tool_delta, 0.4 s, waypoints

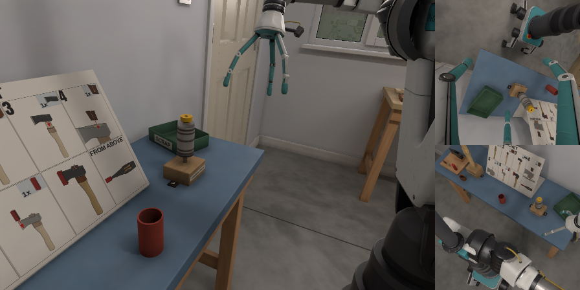R 133 170 754, -8 96 -28, -49 -29 -82, 175, tips 0 -96 200, 83 48 200, -83 48 200. Camera 392, 3 43 90, 100 -8 0

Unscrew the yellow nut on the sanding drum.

R443613516519501497500
